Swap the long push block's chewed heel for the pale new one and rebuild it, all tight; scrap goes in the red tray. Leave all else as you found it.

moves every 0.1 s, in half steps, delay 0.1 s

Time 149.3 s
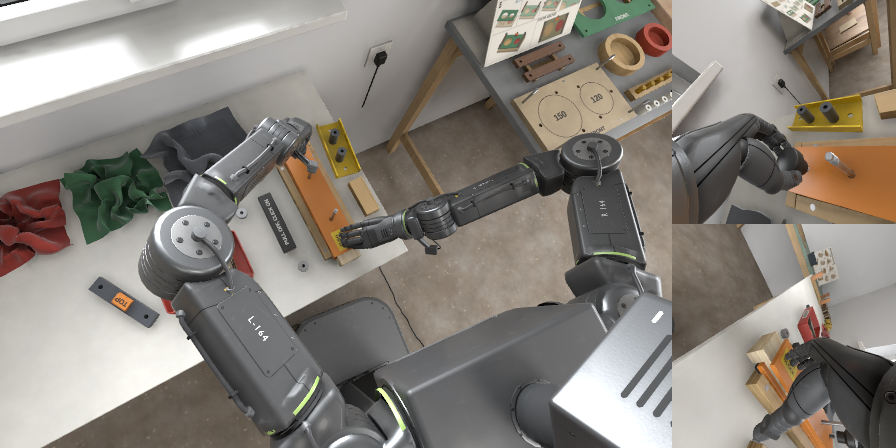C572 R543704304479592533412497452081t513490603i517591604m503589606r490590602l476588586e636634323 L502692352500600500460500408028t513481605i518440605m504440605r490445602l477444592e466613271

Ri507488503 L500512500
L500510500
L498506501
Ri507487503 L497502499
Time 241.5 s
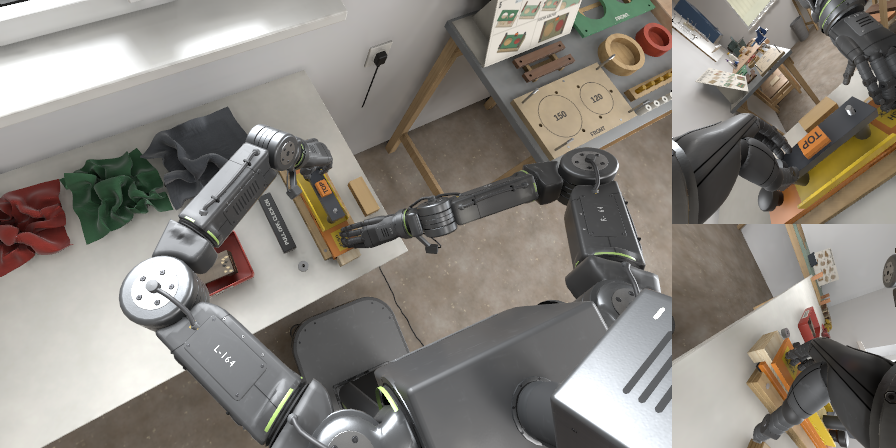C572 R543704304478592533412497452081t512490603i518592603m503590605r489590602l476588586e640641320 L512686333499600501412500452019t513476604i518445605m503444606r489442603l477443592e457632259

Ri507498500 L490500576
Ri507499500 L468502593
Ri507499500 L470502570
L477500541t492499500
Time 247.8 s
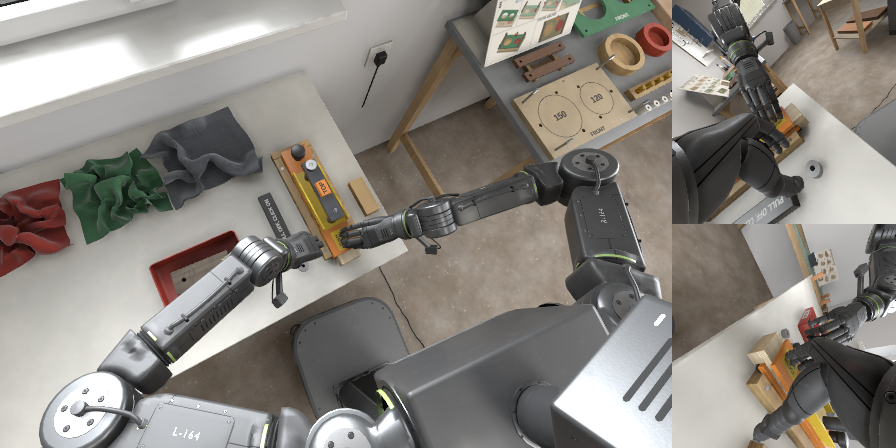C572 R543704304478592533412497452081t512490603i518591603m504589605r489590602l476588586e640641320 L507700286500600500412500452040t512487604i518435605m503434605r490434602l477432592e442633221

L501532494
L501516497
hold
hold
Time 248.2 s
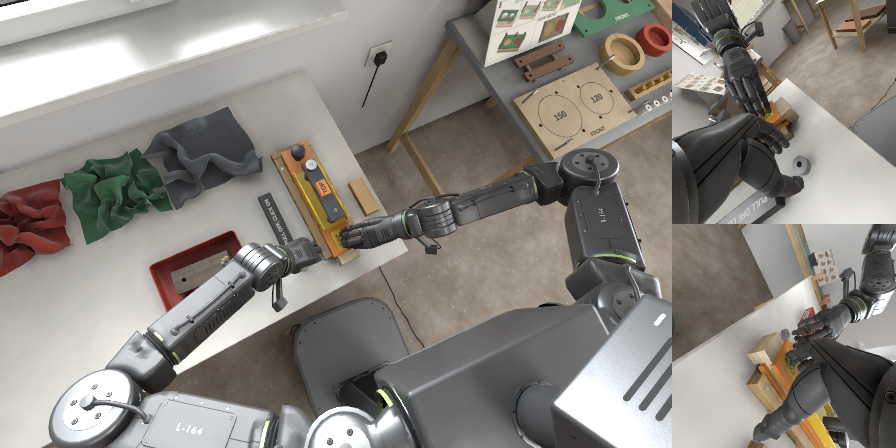C572 R543704304478592533413497452081t512490603i518591603m504589605r489590602l476588586e640641320 L507706285500600500412500452040t512487604i518435605m503434605r490434602l477432592e442635221

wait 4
L501500502
hold
hold
Ri505498500 L503500501
Ri505498500
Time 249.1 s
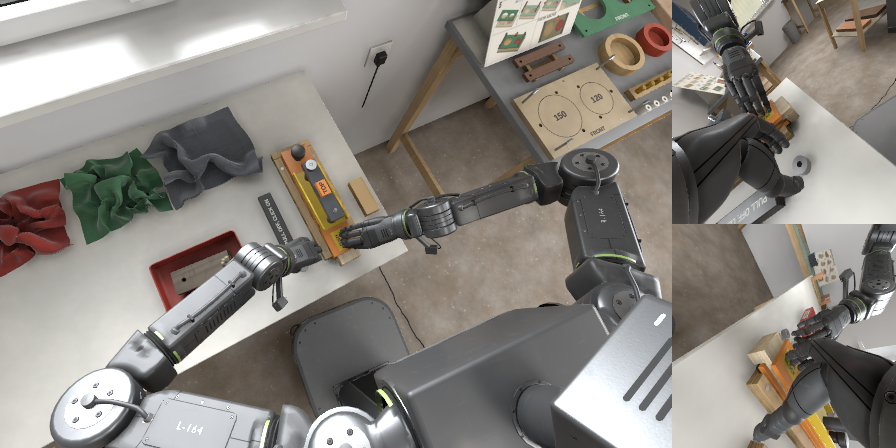C572 R543704304478592533413497452081t512490603i518591603m504589605r489590602l476588586e640641320 L507706285500600500412500452040t512487604i518435605m503434605r490434602l477432592e443636222

Ri505498500
hold
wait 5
L500518500t500496500i500504500m500505500r500504500l500504500
L502534499t500495500i500502500m500502500
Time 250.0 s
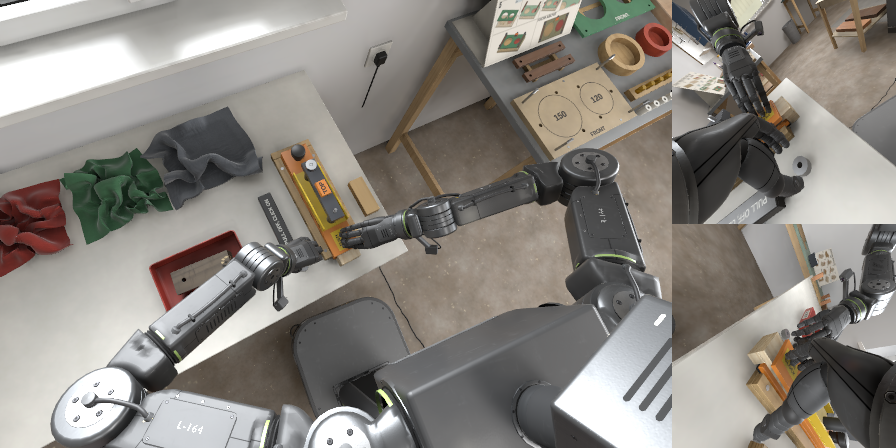C572 R543704304478592533413497452081t512490603i518591603m504589605r489590602l476588586e640641320 L507706285500600500412500452040t512487604i518435605m503434605r490434602l477433592e443636222

L502544499t500498500i500502500m500502500r500502500l499500500
L502542499t500499500i500502500m500501500r500502500l500501500
L500530500t500494499i500504499m500503499r500501500
Lt500498500i500501500m500501500
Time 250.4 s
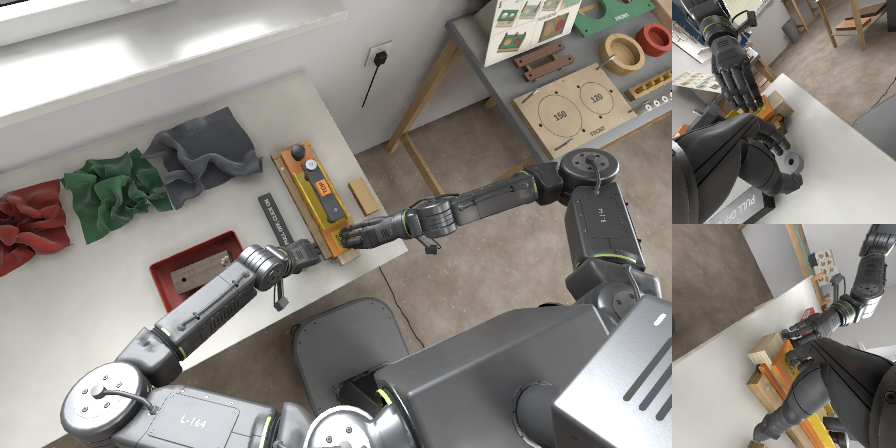C572 R543704304478592533413497451081t512490603i518591603m504589605r489590602l476588586e640641320 L508713285500600500412500452033t513483604i518438605m503438605r490438602l477435592e444638223

Lt500501500m500501500
Lt500502500
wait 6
Lt500497500i500504500m500504500r500504500l500503500
Lt500496500i500505500m500505500r500505500l500504500
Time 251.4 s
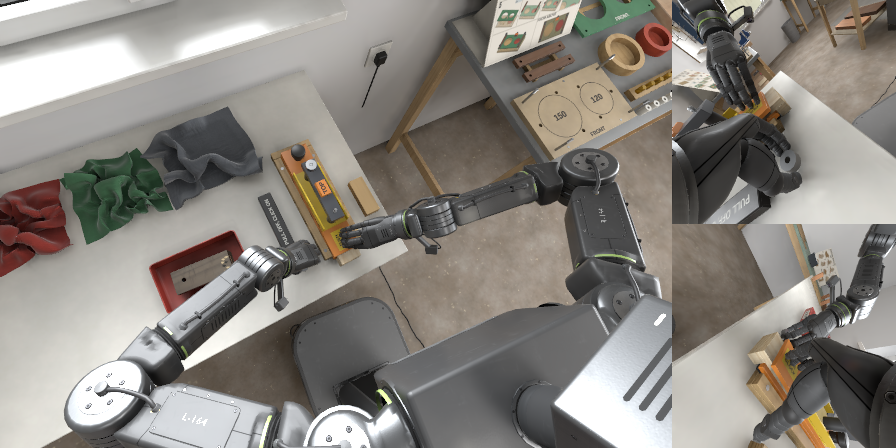C572 R543704304478592533413497452081t512490603i518591603m504589605r489590602l476588586e640641320 L508714285500600500412500452031t512482604i518439605m503439605r490438602l477436592e444639224

Li500505500m500505500r500505500
Lt500497500i500505500m500505500r500505500l500504500
Lt500497500i500505500m500505500r500505500l500504500
Lt500501500i500501500m500505500r500506500l500505500
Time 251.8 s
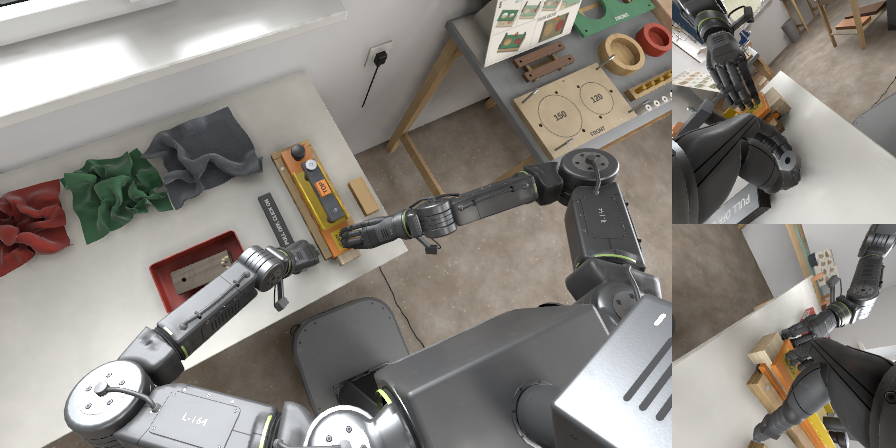C572 R543704304478592533413497452081t512490603i518591603m504589605r489590602l476588586e640641320 L508714285500600500412500452022t513479604i518444606m503445605r490444602l477441592e444639224

Li500499500m500505500r500506500l500505500
Lt500495499i500504499m500500499r500505500l500507500
Lt501489498i499506498m500500499
Lt501491498i500505499
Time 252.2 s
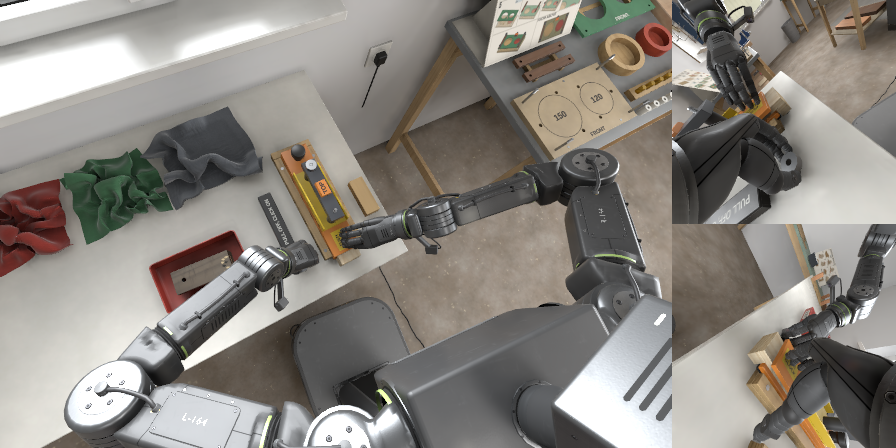C572 R543704304478592533413497452081t512490603i518591603m504589605r489590602l476588586e640641320 L508714285500600500412500452020t513480604i518445606m503448606r490451602l477447592e444639224

Lt501491498i500505499m500502499
hold
L502494499i499507498
L502478499
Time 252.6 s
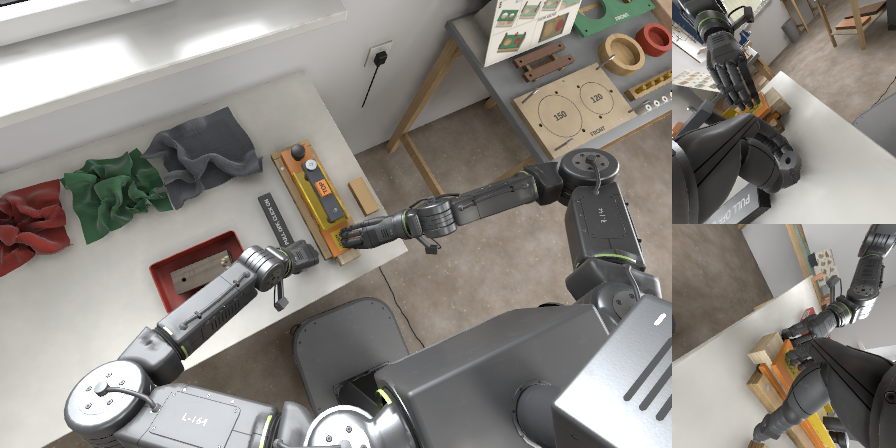C572 R543704304478592533413497452081t512490603i518592603m504589605r489590602l476588586e640641320 L508714285500600500412500452019t513478604i518445606m503447605r490453602l477451592e444639224

Ri505497500 L502454499
L500422500t501491498
L499396498
L500374500e486444485
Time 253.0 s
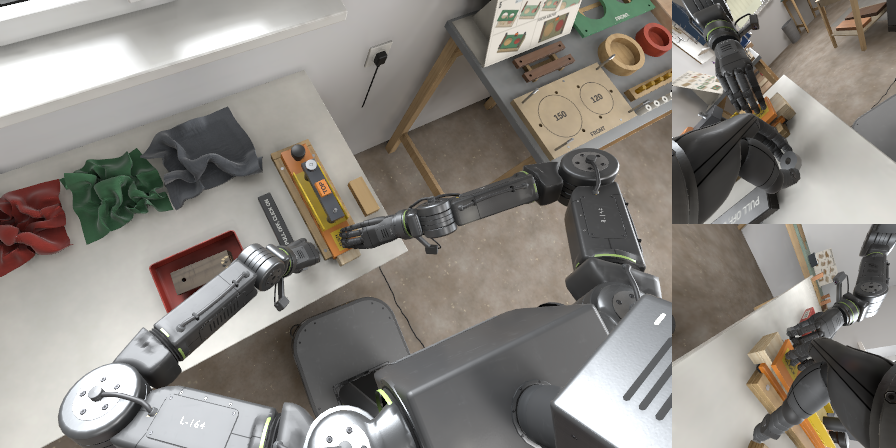C572 R543704304478592533413497451081t512490603i518591603m504589605r489590602l476588586e640641320 L508708285500600500412500452019t513478604i517446606m503447605r490453602l477451592e443637223

L505364508t501489497i500508498m500503499
L518370531499502498500
L534390559499504498500t501488497i500509498m500504499r500501500l500501500
L550426591499506498500
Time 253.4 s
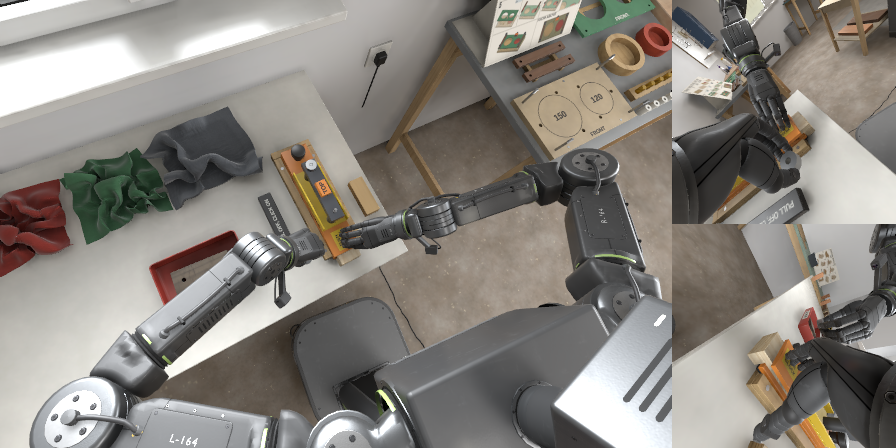C572 R543704304478592533413497452081t512490603i518591603m504589605r489590602l476588586e640641320 L509688287500600500412500452018t512477604i518446606m503448605r490453602l477451592e441629222

L561458611500506500500
Ri506498500 L567482616500506500500
L562496605500506500500
L547508579
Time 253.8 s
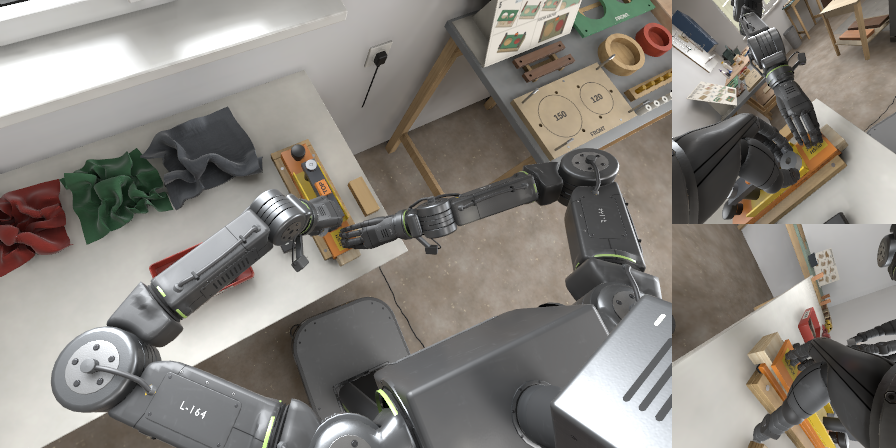C572 R543704304478592533413497451081t512490603i518591603m504589605r489590602l476588586e640641320 L517679302500600499411500455018t512477604i518446606m503448605r490454602l477452592e445629239

L530516552
L515516526
hold
L502506503
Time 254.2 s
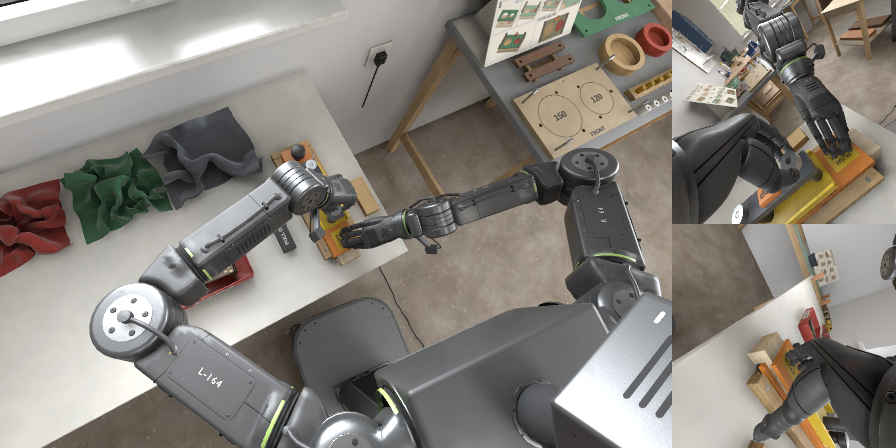C572 R543704304478592533413497451081t512490603i518592603m504589605r489590602l476588586e640641320 L523681312500600499410500456018t512477604i518446606m503448605r490454602l477452592e451631250

hold
hold
hold
Ri505497500
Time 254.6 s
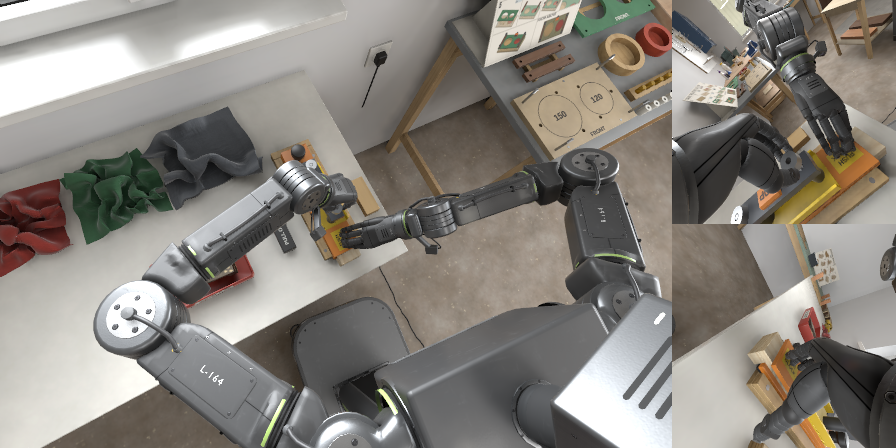C572 R543704304478592533413497452081t512490603i518591603m504589605r489590602l476588586e640641320 L523682313500600500410500456018t512477604i518446606m503448605r490454602l477452592e451631251

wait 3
Ri506497501
hold
L500504500
L499508503
L499512503e503498505
L498512501
L498508501
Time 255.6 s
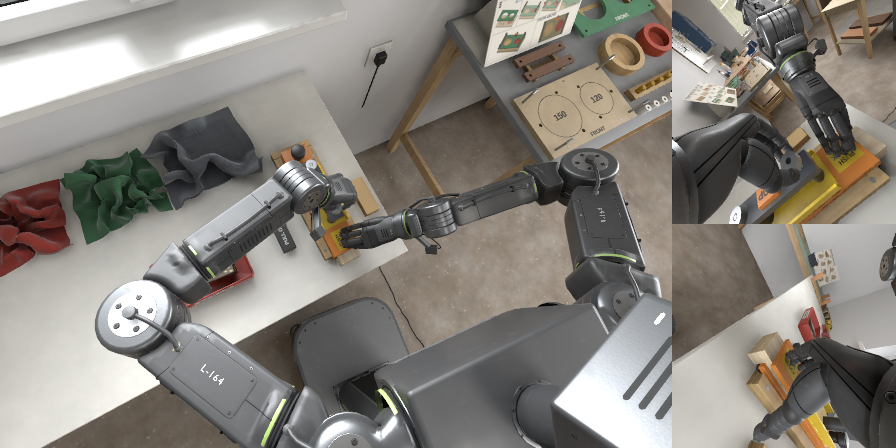C572 R543704304478592533413497452081t512490603i518591603m504589605r489590602l476588586e640641320 L523683313500600500410500456018t512477604i518446606m503448605r490454602l477452592e452632251

L498504501
L497502499
Ri505496501 L495500496i499510497m501503499
L498500494
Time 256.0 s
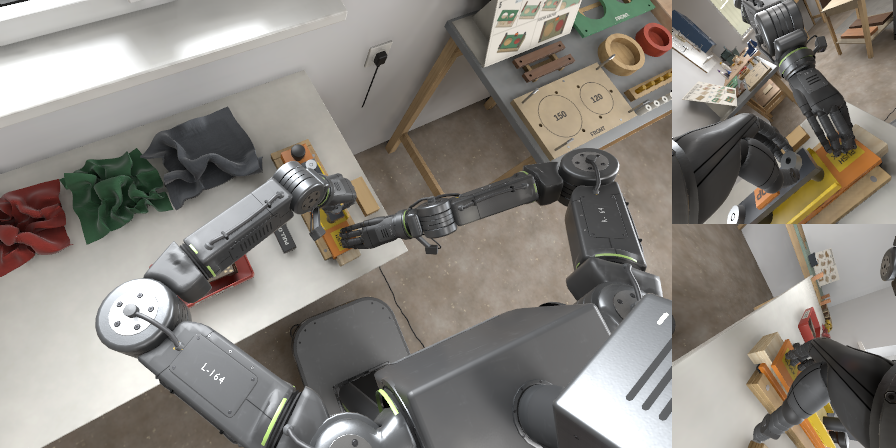C572 R543704304478592533413497452081t512490603i518591603m504589605r489590602l476588586e640641320 L523684314500600500410500456018t512477604i518446606m503448605r490454602l477452592e452631251

Ri505496501 L502500492
L504500495
L504500499
L502500503
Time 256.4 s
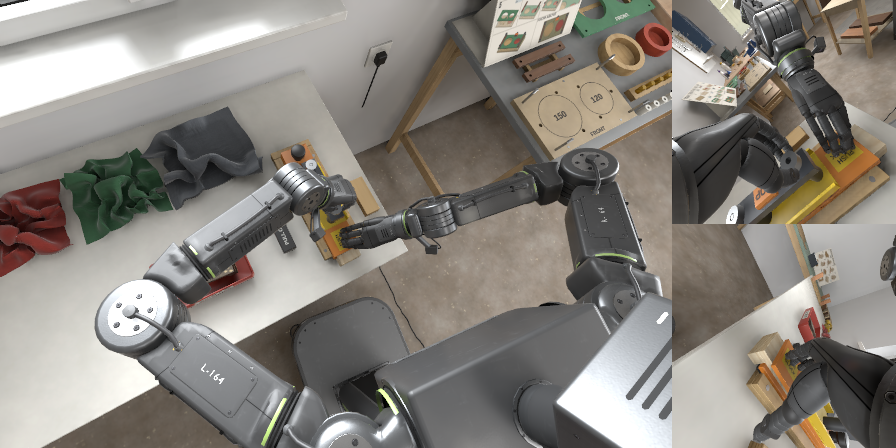C572 R543704304478592533413497452081t512490603i518591603m504589605r489590602l476588586e640641320 L524684313500600500410500456018t512477604i518446606m503448605r490454602l477452592e452631251

L499500506
L498502504
L499502498
L498502497
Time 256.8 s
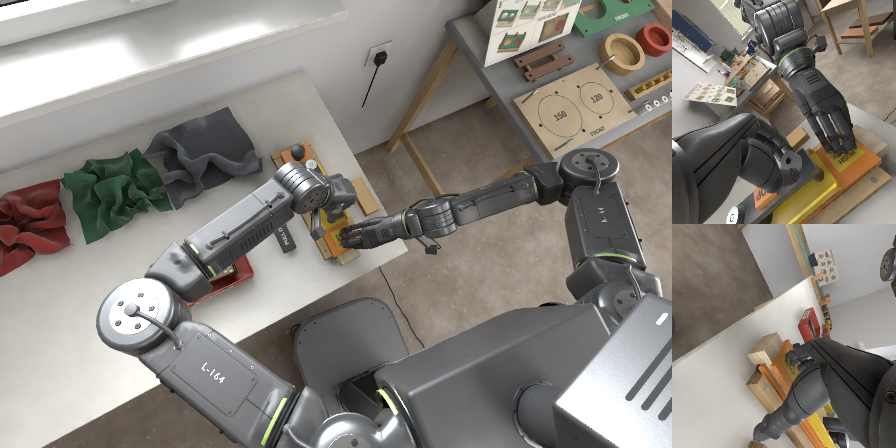C572 R543704304478592533413497452081t512490603i518591603m504589605r489590602l476588586e640641320 L524684314500600500410500456018t512477604i518446606m504448605r490454602l477452592e452631252

hold
Ri506497500
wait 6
Ri506498500
Ri506498500 L501500497500504500500t502492498i499507498m500502499
Ri506498500 L501504497500518500500t500498500i500502500m500501500
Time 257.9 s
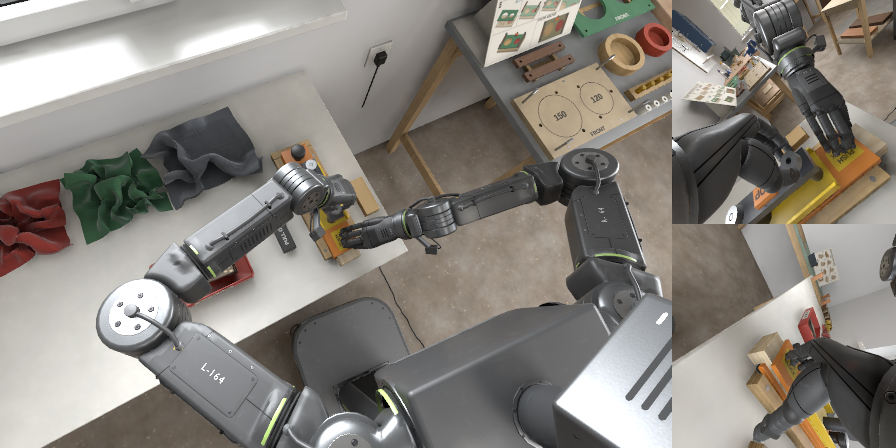C572 R543704304478592533413497452081t512490603i518591603m504589605r489590602l476588586e640641320 L523684314500600500410500456018t512477604i518446606m504448605r490454602l477452592e452632251

L499506503500532500500t500501500i500499500m500499500r500499500l500499500
L495506522501542502500
L489504531502542499500
L479502504502532499500
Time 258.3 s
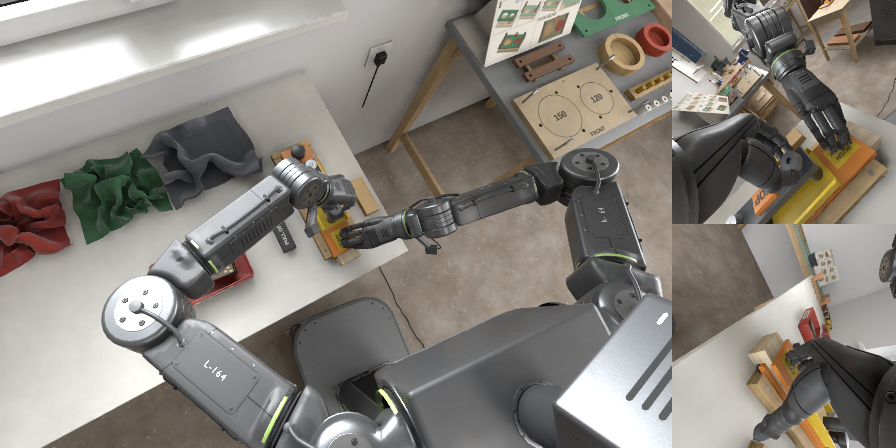C572 R543704304478592533413497452081t512490603i518591603m504589605r489590602l476588586e640641320 L523685314500600500405500468021t513479604i518444606m503447605r490453602l477451592e453633253

L478500462t500499500
L496500421t500498500
Ri505496501 L521500407i500506499e473492458
Ri505496501 L540502438i500509498
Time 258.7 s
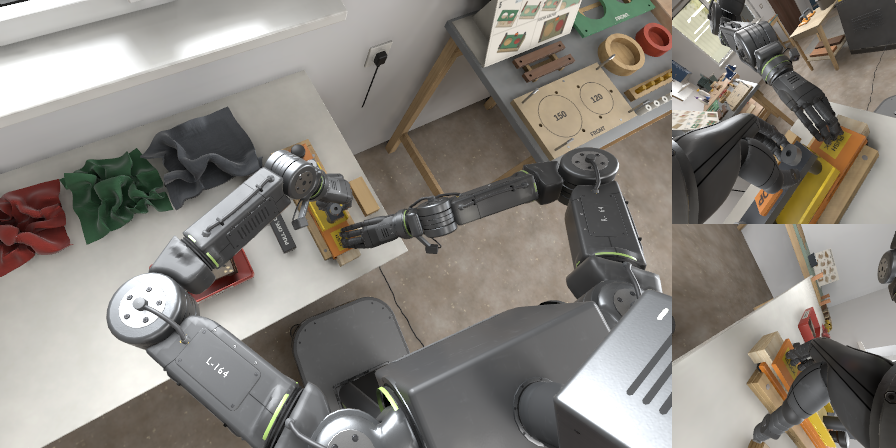C572 R543704304478592532413496451081t512490603i518593603m503590605r489590602l476588586e640641320 L521685313500600501402500482025t513478604i518438607m503443606r490453602l477451592e453633252

Ri505495501m500499501 L543504486i500503499m501508498
L524502551i501500500m500502499r502510497
L498500595i500499501r501506498
L469500595i500498500m500498500r500498499l500496500
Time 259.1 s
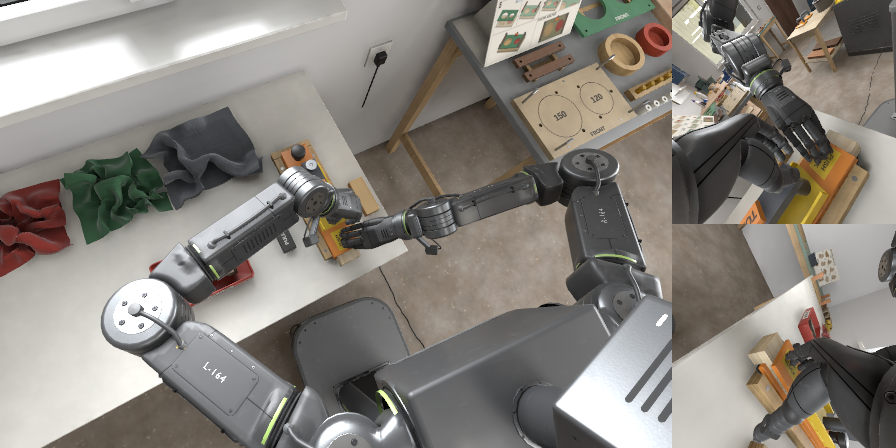C572 R543704303478592533413497452081t512490603i517590604m503590605r489590602l476588586e640641320 L527685308500600500402500482018t513477604i518446605m503447605r490452603l477451592e453633253

Ri506498500 L452500565r500494500l500494500
Ri507499500 L454502504t490491499m500498500
L472500442t495495499r500494501l500496500e463494448
Ri506498500 L501498399t498498500i499500500r500496500e457488438
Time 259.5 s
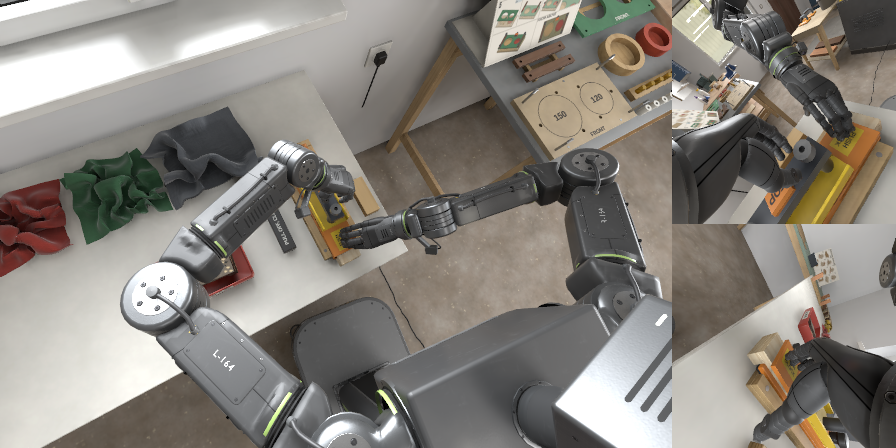C572 R543704304478592533413497451081t512490603i518591603m503590605r489590602l476588586e640641320 L522686319500600500402500482020t514478604i518444605m503446605r490448602l477445592e456634257

L527498396t499500500i500502500
Rm500499500 L544500433i500510499
Ri505496501 L544502488m501508498
Rm500499500 L526500555i500501500r501505499
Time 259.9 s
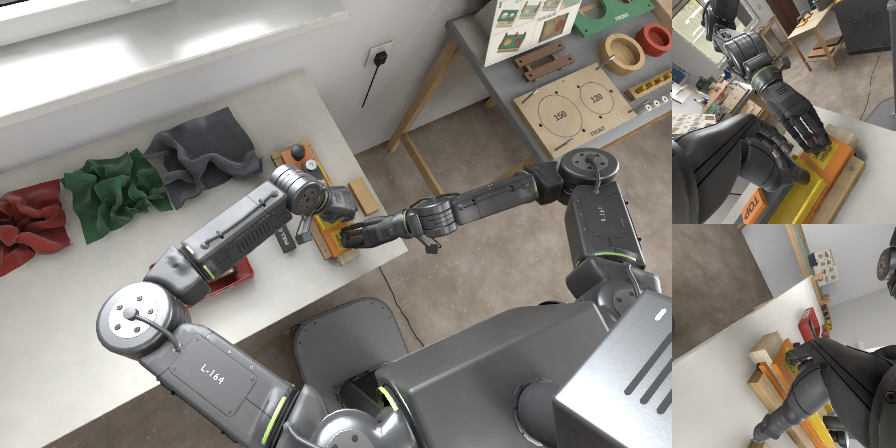C572 R543704304478592533413497452081t512490603i518592603m503590605r489590602l476588586e640641320 L524685306500600501402500482020t512476604i518444606m503443605r489440603l478443592e451633250

L502500597m500501500r500502500
Ri506498500 L470500596l499500500
L452500565
Ri507499500 L453500505t488492500e484494479
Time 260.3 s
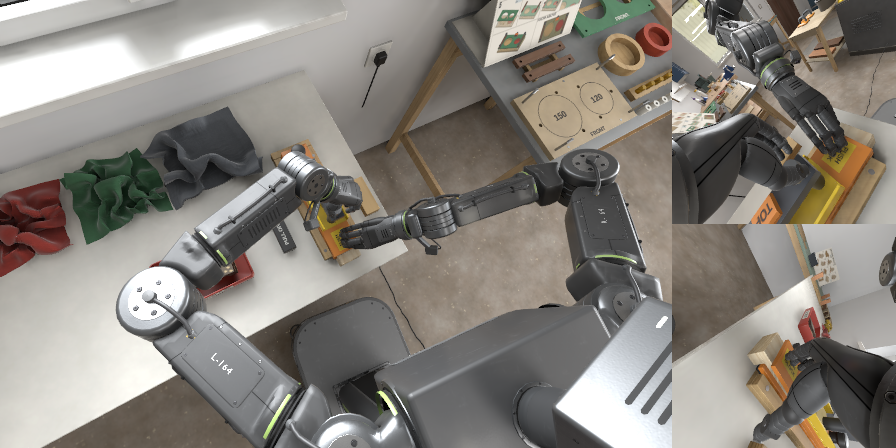C572 R543704303478592533413497452081t512490603i517590604m503590605r489590602l476588586e640641320 L526685315500600499402500482026t526484605i518445606m503445605r490445602l477443592e456634257

L470502443t494494499
Ri506499500 L499500400t498498500
L526498394t499500500
Ri505497501 L543500431i501510498
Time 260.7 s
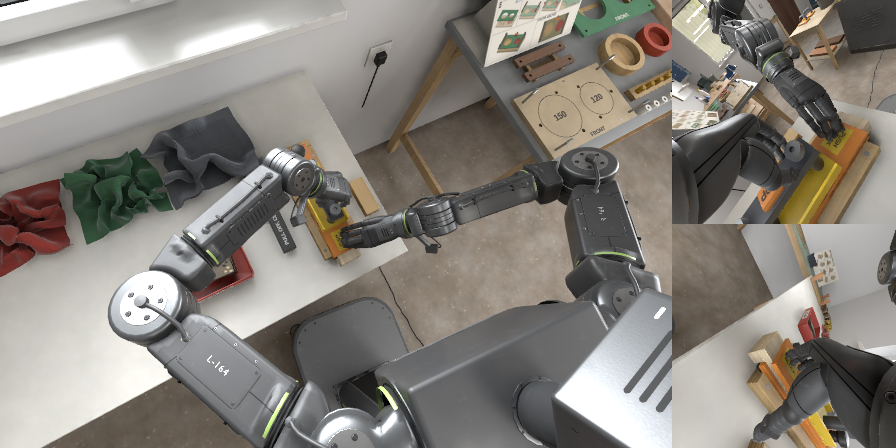C572 R543704304478592532413496451081t512490603i519593603m503590605r489590602l476588586e640641320 L521685314500600501402500482023t512476604i517437607m503445605r490445602l477443592e453633252

Ri505496501 L544502488i500504499
Ri505496501 L526500555i500501500
L502500597i500499500e543500565
L472500595
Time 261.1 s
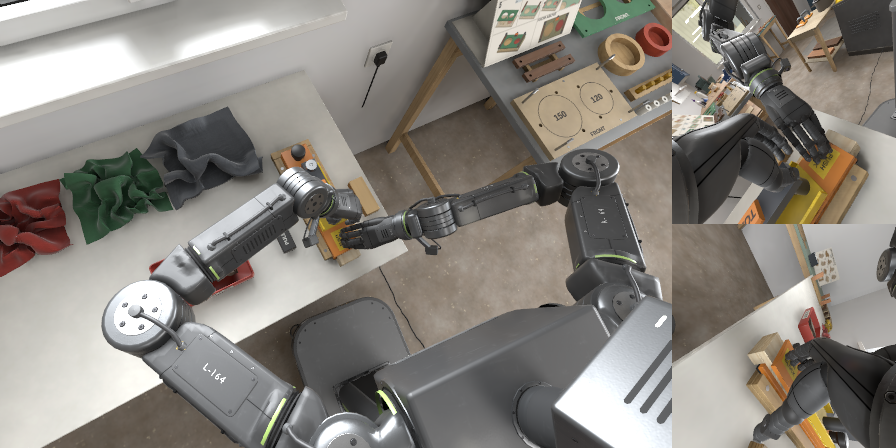C572 R543704303479592533412497452081t512490603i517590604m503590605r489590602l476588586e640641320 L527686308500600501402500482018t512476605i518446605m503445605r489445602l477443592e453634253

L450500566
Ri507499500 L451500509t486495500
L469502446t492494498
Ri506499500 L502498401t498498499
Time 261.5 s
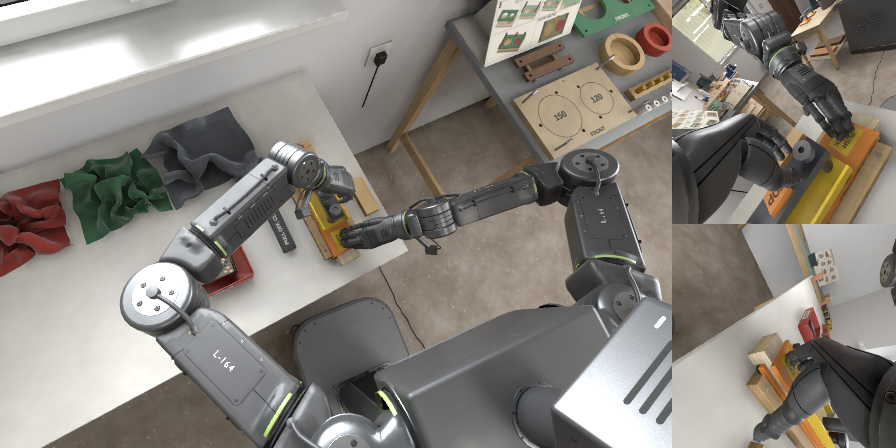C572 R543704304478592533413497452081t512490603i518591603m503590605r489590602l476588586e640641320 L522686319500600500402500482020t514478605i518445605m503445605r489445602l477443592e456634257

L528498393
L543500431i501510499
Ri505496501 L544502488
Ri505496501 L525500556i500501500e537502557
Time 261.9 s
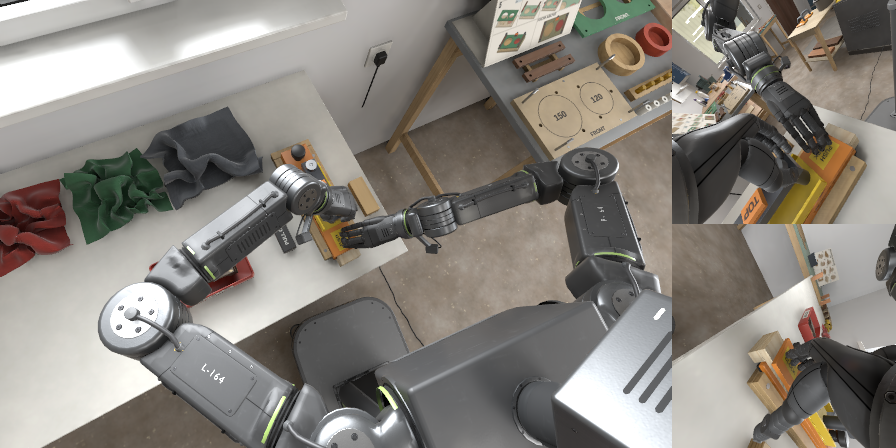C572 R543704304478592533413497452081t512490603i518592603m503590605r489590602l476588586e640641320 L524686306500600501402500482019t512476604i518445605m503444606r489441603l477443592e451634250

L502500597e545502564
Ri506498500 L471500594i500499500e532500546
L451500563t492499500e511498517
Ri506499500 L451500506t486493500
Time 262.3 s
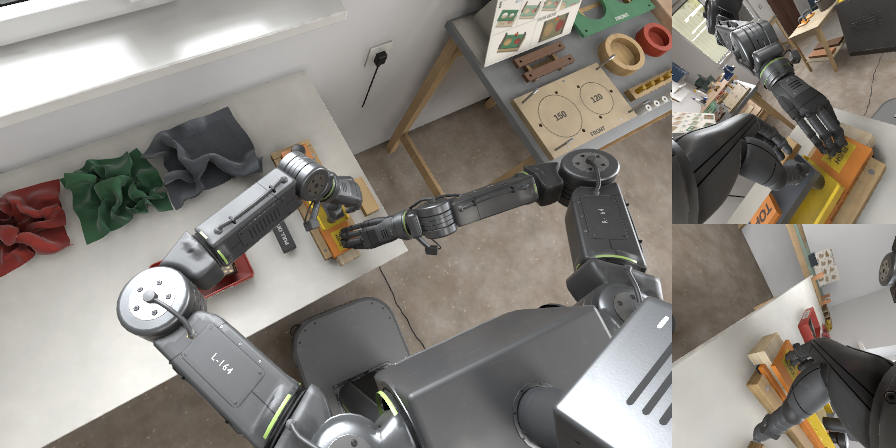C572 R543704303479592533413497452081t512490603i517590604m503590605r489590602l476588586e640641320 L526686315500600499402500482025t527483605i518446605m503445605r489445602l477443592e456634257

L469500446t493494499
Ri506499500 L500498402t499498500
L528500393
Ri505497501 L543502431i501510499
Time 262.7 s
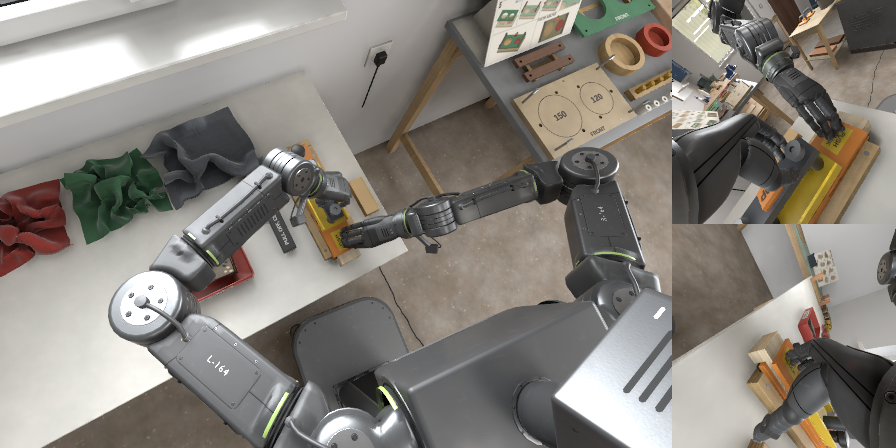C572 R543704304478592532413496451081t512490603i518593603m503590605r489590602l476588586e640641320 L521686314500600501402500482023t512476604i516437607m503445605r489445602l477443592e453634252

Ri505496501 L544502488
L525500556i500501500e536504555
L502500597e542498564
L474500596i500499500e534500547
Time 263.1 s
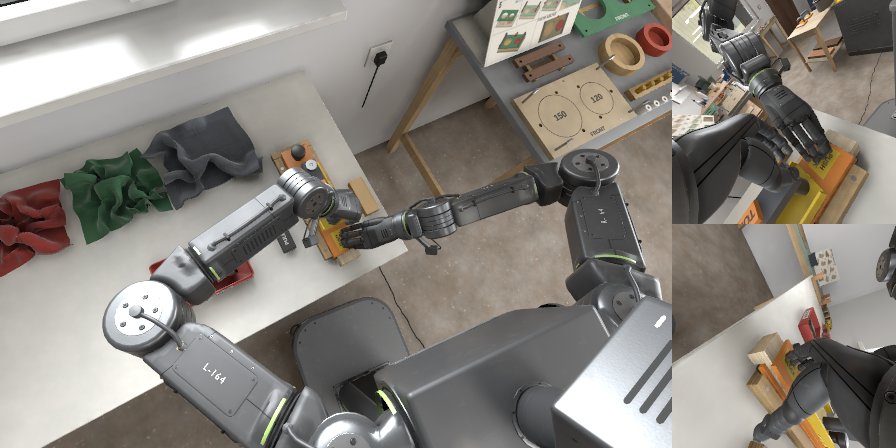C572 R543704303479592533413497452081t512490603i517590604m503590605r489590602l476588586e640641320 L527686308500600500402500482018t512476605i517446606m503445605r489445602l477443592e453635253

L457500566e514496522
L461500509t485495500e490500485
Ri507499500 L480502448t491493498e469496456
Ri506499500 L505498401t498498499
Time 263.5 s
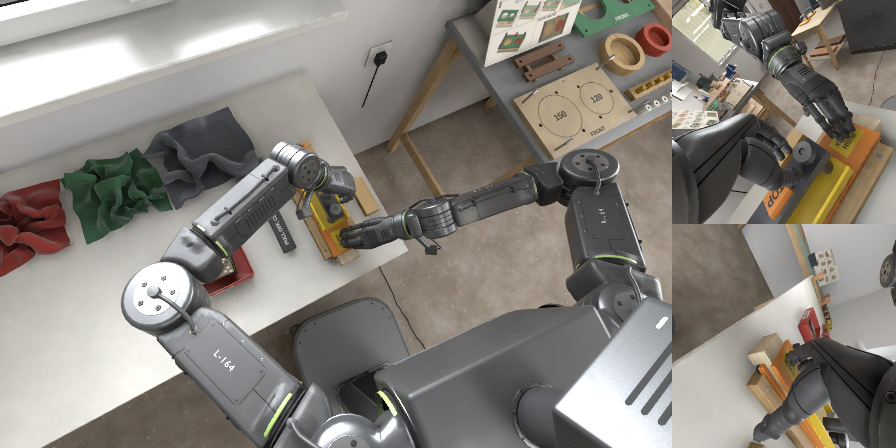C572 R543704304478592533413497452081t512490603i518591603m503590605r489590602l476588586e640641320 L522686319500600500402500482020t514478605i517445606m503445605r489445602l477443592e457634258

L523498394
Ri505497501 L535500434i501506499
L537500490
Ri505497501 L520500556i500501500
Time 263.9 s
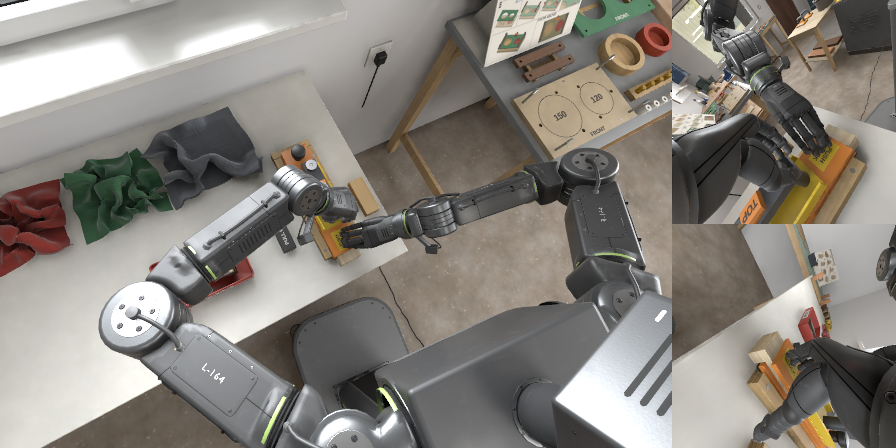C572 R543704304478592533413497452081t512490603i518592603m503590605r489590602l476588586e640641320 L525686306500600501402500482018t512476604i518445606m503444605r489443603l477443592e452634250

L499500597
Ri506498500 L472500595i500499500
Ri506498500 L456500565
Ri507499500 L461500509t485496501e488494486
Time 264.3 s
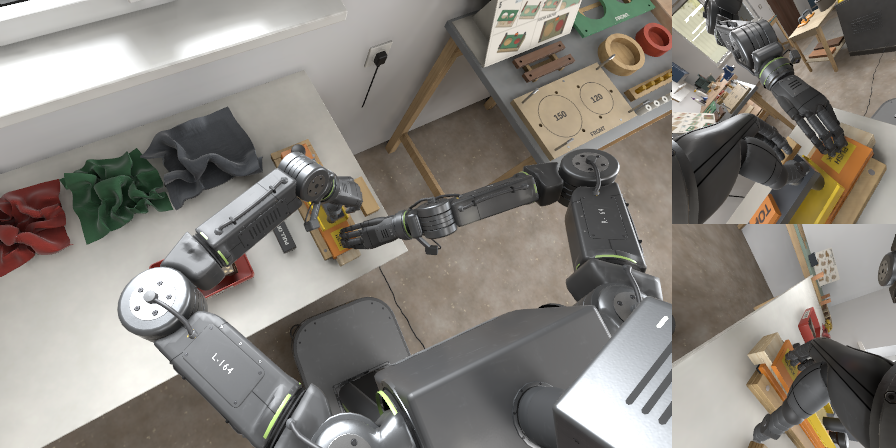C572 R543704303479592533412497452081t512490603i517590604m503590605r489590602l476588586e640641320 L526686315500600499402500482023t529481604i518446606m503445605r489445602l477443592e456635257

L482502447t491493499e467488457
Ri506499500 L506498403t498498500
L525498395
Ri505497501 L535500434i500506499
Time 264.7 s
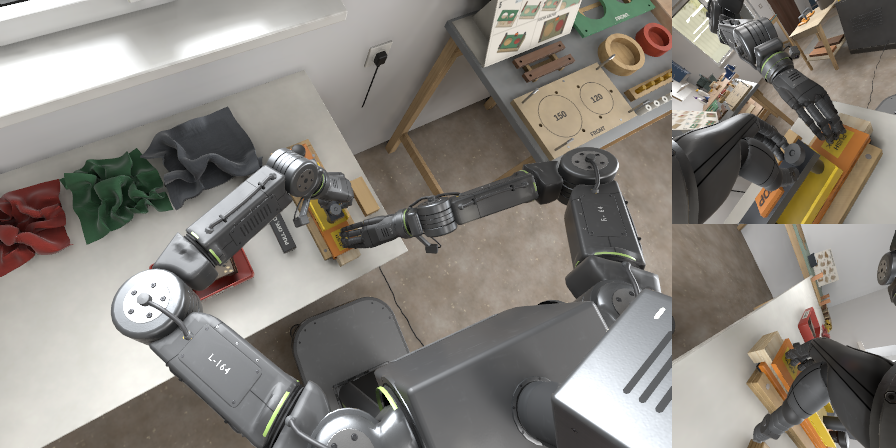C572 R543704304478592532413496451081t512490603i519593603m503590605r489590602l476588586e640641320 L522686313500600500402500482021t512476605i517440606m503445605r489445602l477443592e453634253

L536500489i500502500
Ri505497501 L518500557
L502500594
Ri506498500 L493500584
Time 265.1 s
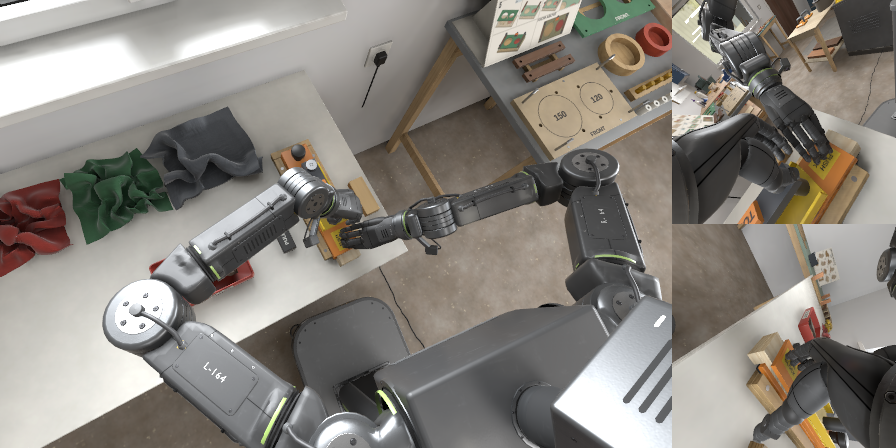C572 R543704304479592533412497452081t512490603i518591603m503590605r489590602l476588586e640641320 L527686308500600500402500482018t512476605i518445606m503445605r489445602l477443592e453634253

Ri506498500
Lt485496500
Lt483488498
Ri507500499 Lt490486497
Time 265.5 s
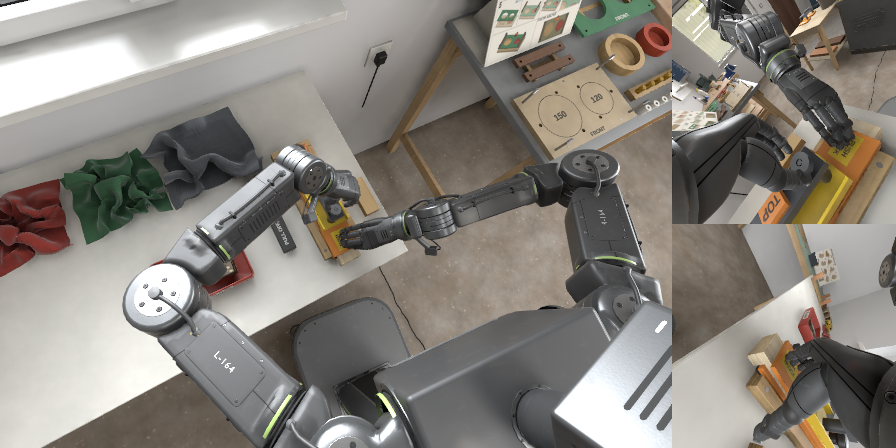C572 R543704303479592533413497452081t512490603i517589604m503590605r489590602l476588586e640641320 L526686318500600500402500482028t518486606i518445606m503445605r489445602l477443592e458635258

Ri506499500 Lt496494499
Lt501500500
Lt503502501
L498500497
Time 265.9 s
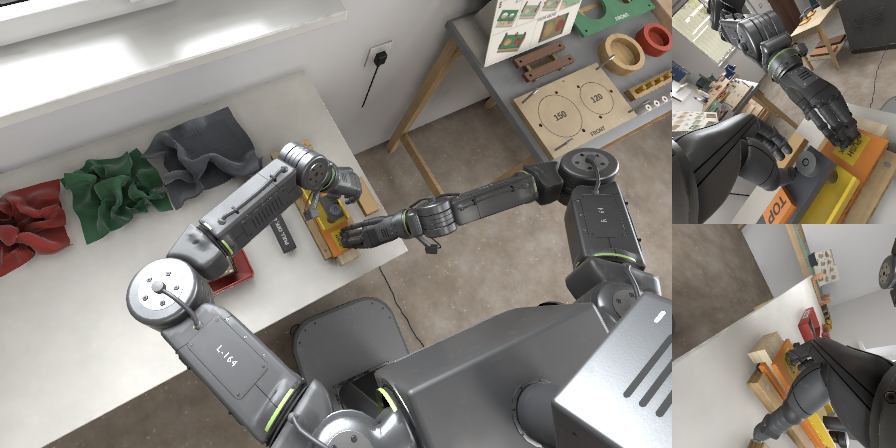C572 R543704304478592533413497452081t512490603i518592603m503590605r489590602l476588586e640641320 L526686319500600500402500482016t510474604i518445606m503445605r489445602l477443592e458635259

L498500497
Ri505497500 Lt501501500
hold
hold
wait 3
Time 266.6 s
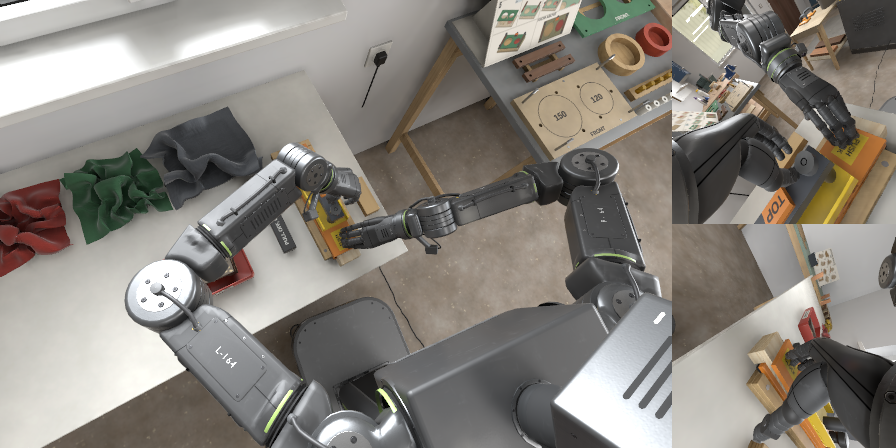C572 R543704304478592533413497452081t512490603i518592603m503590605r489590602l476588586e640641320 L526686318500600500402500482019t512476604i518445606m503445605r489445602l477443592e458635258

Rm501500500
Ri505497501 L496500501
L479500509
L462500511
L464500481
L478500438e466492453
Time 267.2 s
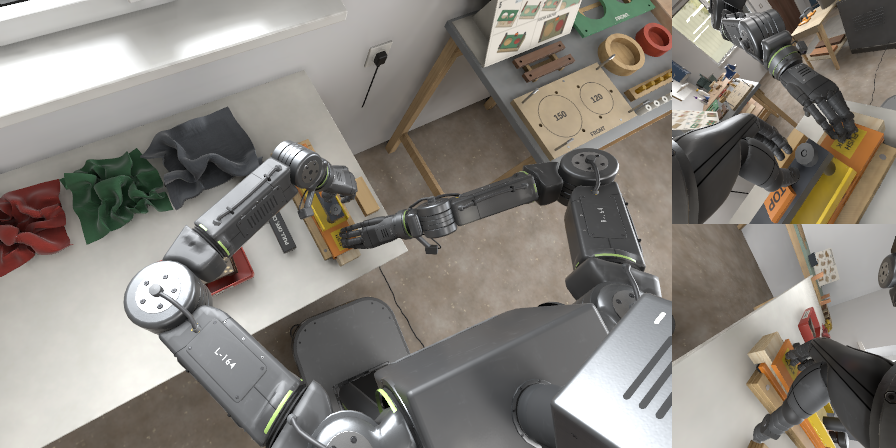C572 R543704304478592533413497452081t512490603i518592603m503590605r489590602l476588586e640641320 L523686320500600500402500482019t513476604i518445606m503445605r489445602l477443592e457635258

L503498402e460488443
Ri505496501 L523500394
Ri505496501 L535500429i501508498
L537500483i500503499
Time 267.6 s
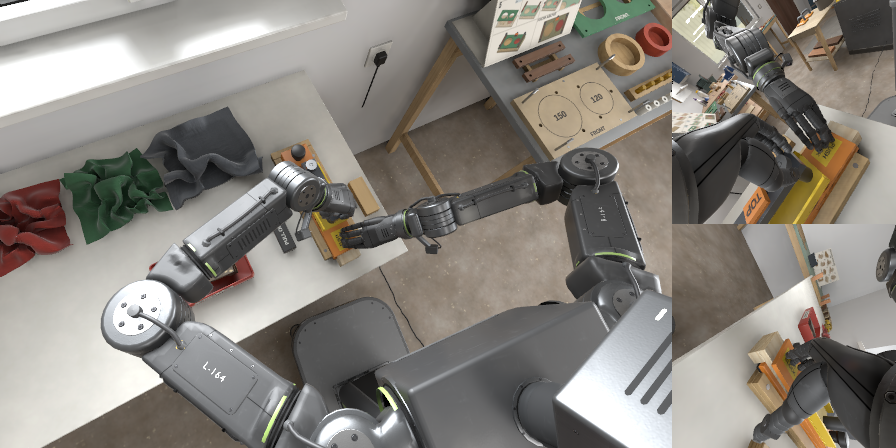C572 R543704304478592533413497452081t512490603i518592603m503590605r489590602l476588586e640641320 L524686308500600501402500482021t513476604i518444606m503442606r489441603l477443592e452634251

Ri505496501 L521500551i500500499
L504500593i500499500
L494500585
Rm499500500 L493498555
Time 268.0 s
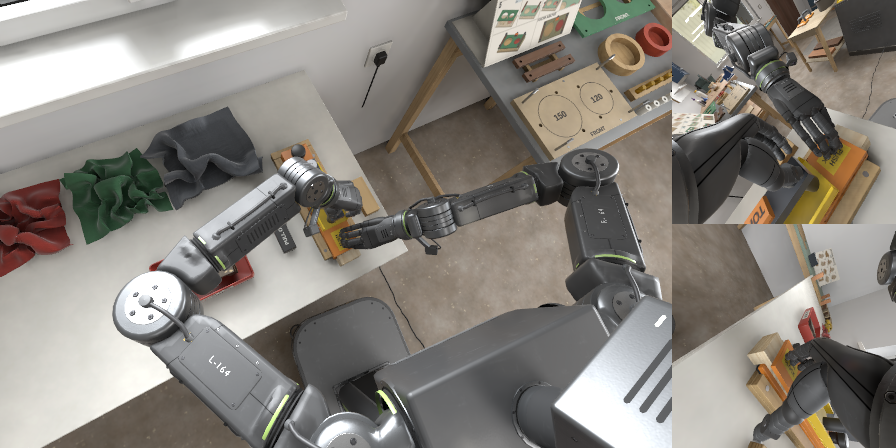C572 R543704304478592533413497452081t512490603i517590604m504590605r489590602l476588586e640641320 L527686313500600499402500482021t523478605i518445605m503445605r489445602l477443592e455635255

Ri506498500
Ri507499500 L500500519t482490499
Lt482486498
Ri507500500 Lt490487497
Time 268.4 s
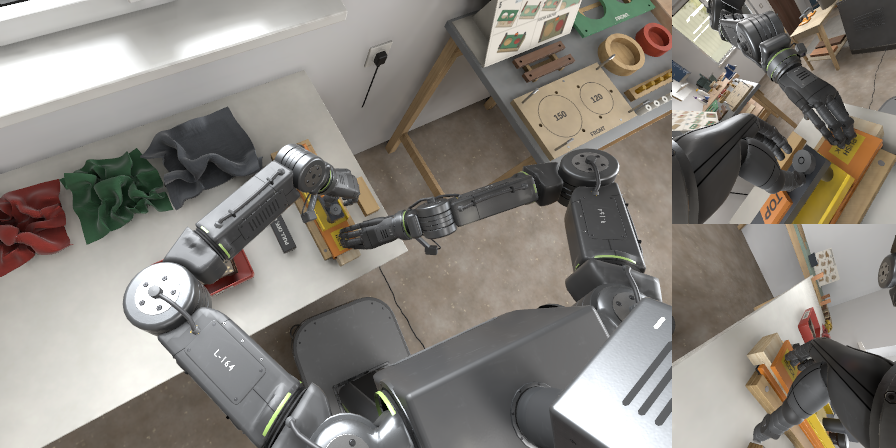C572 R543704304478592533413497451081t512490603i518590604m503590605r489590602l476588586e640641320 L526686318500600500402500482022t513480605i518445605m503445605r489445602l477443592e457635258

Ri506498500 Lt499497500
Lt503502501
Rm501500500 L488500503t505503501
L469500515
